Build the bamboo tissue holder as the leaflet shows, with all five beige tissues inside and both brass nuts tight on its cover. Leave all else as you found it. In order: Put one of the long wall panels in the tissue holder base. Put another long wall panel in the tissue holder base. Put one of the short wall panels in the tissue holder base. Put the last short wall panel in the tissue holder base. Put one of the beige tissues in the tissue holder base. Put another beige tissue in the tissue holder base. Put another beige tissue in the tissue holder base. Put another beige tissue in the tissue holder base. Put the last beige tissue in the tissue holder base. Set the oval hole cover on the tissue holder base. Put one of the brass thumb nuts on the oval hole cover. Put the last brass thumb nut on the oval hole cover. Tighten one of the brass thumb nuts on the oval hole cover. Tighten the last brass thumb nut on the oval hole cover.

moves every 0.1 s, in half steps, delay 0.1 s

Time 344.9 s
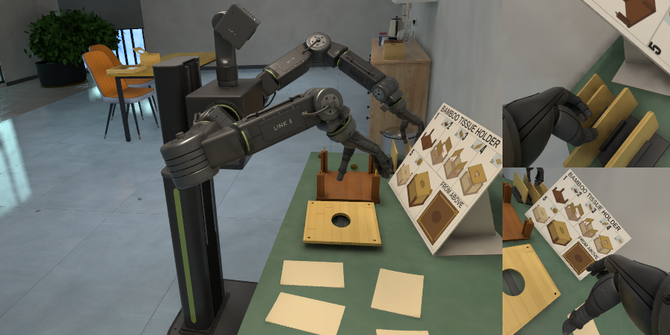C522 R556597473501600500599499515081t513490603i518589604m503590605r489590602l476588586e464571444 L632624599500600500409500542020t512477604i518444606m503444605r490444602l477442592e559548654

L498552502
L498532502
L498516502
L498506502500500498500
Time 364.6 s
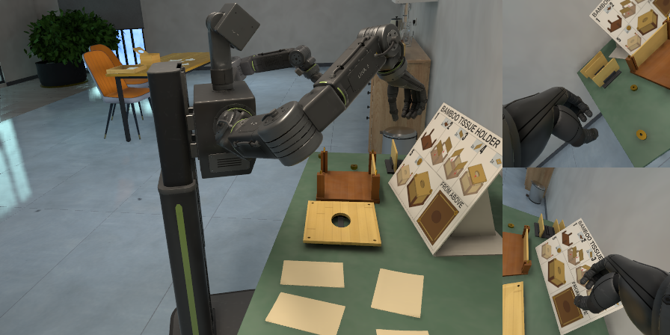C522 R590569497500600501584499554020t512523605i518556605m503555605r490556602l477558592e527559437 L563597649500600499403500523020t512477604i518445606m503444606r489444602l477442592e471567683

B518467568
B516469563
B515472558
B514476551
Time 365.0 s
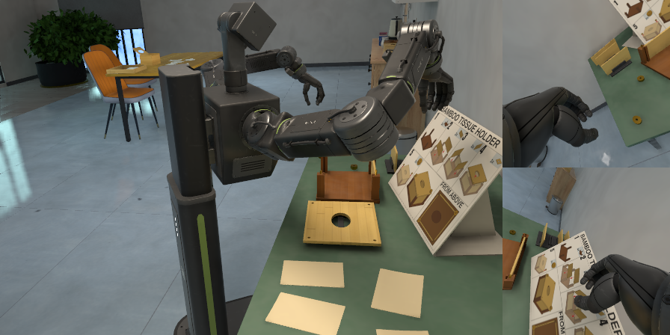C522 R607569509500600501573500568020t512523605i518556605m503555605r490556602l477558592e551559439 L554597654500600499400500505020t512477604i518445606m503444606r489444602l477442592e459567674

B512479544
B509482537
B507485530
B505489522
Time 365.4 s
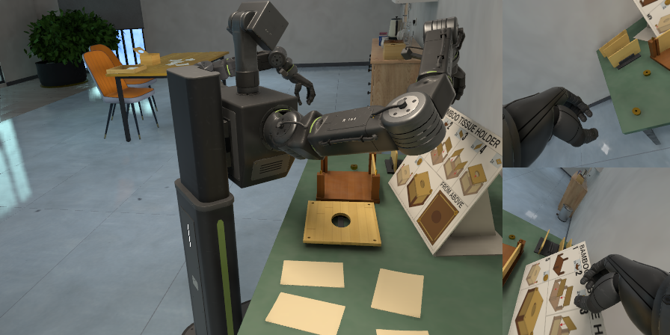C522 R619569520500600501563500577020t512523605i518556605m503555605r490556602l477558592e573559443 L547597657500600499400500491020t512477604i518445606m503444606r489444602l477442592e450567663

B504493514
L498500502
hold
hold
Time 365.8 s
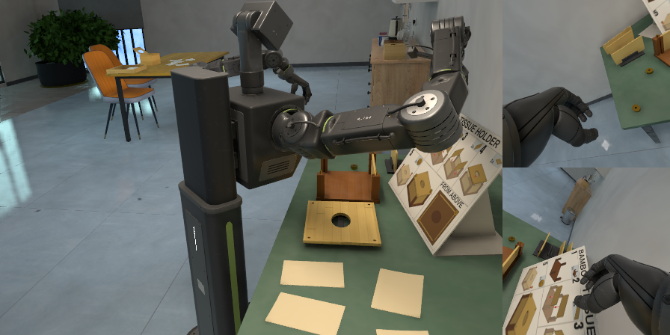C522 R623569524500600501560499580020t512523605i518556605m503555605r490556602l477558592e580559445 L544597657500600499401500487020t512477604i518445606m503444606r489444602l477442592e447567660

hold
hold
hold
hold
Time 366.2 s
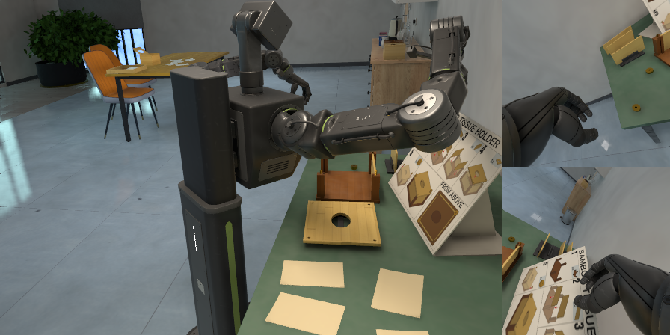C522 R622569525500600501560499580020t512523605i518556605m503555605r490556602l477558592e580559445 L544597658500600499401500487020t512477604i518445606m503444606r489444602l477442592e447567660

hold
R507500519500508500500
R518502546500516500500
R536504582500530500500
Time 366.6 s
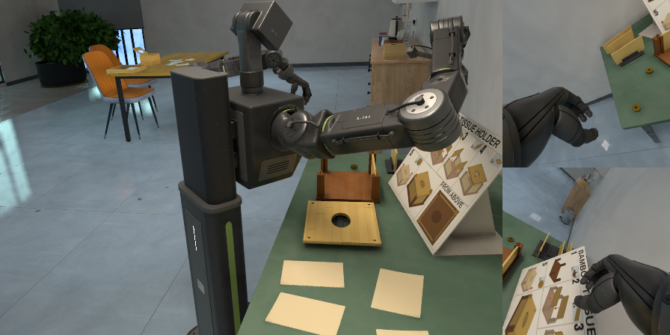C522 R623569526500600501561499579020t512523605i518556605m503555605r490556602l477558592e580559445 L544597658500600499401500487020t512477604i518445606m503444606r489444602l477442592e447567660

R549506612500540500500
R558506630500548498500e545422614
R560506641500550498500
R560512641500552498500
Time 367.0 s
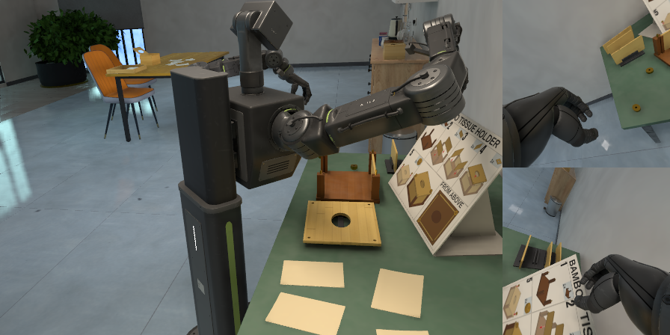C522 R630570542499600500576501565020t512523605i518556605m503555605r490556602l477558592e586550457 L544597658500600499401500487020t512477604i518445606m503444606r489444602l477442592e447567660

R560518641501554496500
R557532634501554496500
R557546628503554496500e522478660
R552566619503546496500
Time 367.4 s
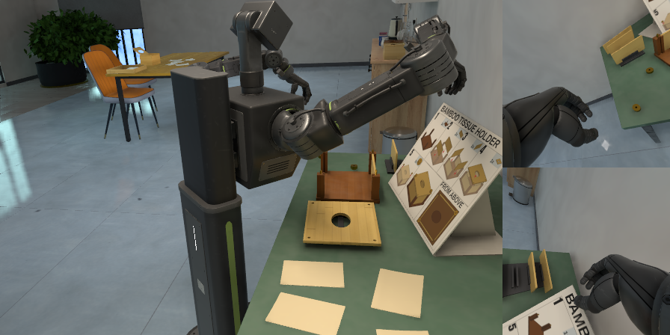C522 R640573564499600499591501541020t512523605i518556605m503555605r490556602l477558592e592541481 L544597658500600499401500487020t512477604i518445606m503444606r489444602l477442592e447567660

R549584612503540496500
R543604601501532496500
R539618590501528496500
R535628579500526498500e512566614
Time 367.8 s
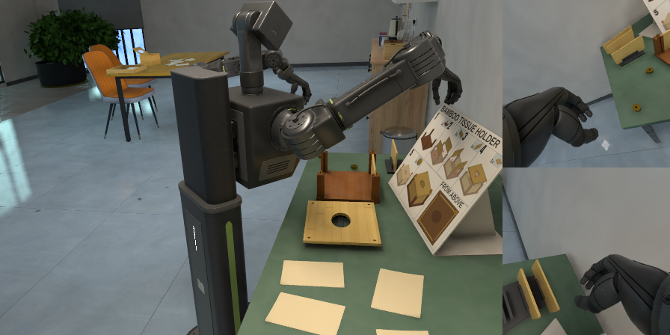C522 R647586582499600500598501520020t512523605i518556605m503555605r490556602l477558592e595542504 L544597658500600499401500487020t512477604i518445606m503444606r489444602l477442592e447567660

R532634571502526498500e507572611
R529636564502524498500
R526634557502522498500
R519612542500516498500
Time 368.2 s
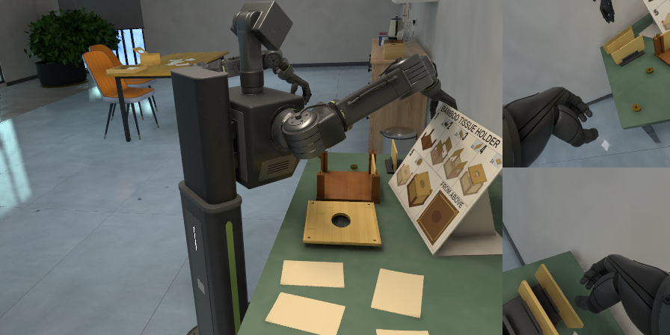C522 R653607593499600500600501507020t512523605i518556605m503555605r490556602l477558592e596552521 L544597658500600499401500487020t512477604i518445606m503444606r489444602l477442592e447567660

R510584522
R503550509
R500524500
hold
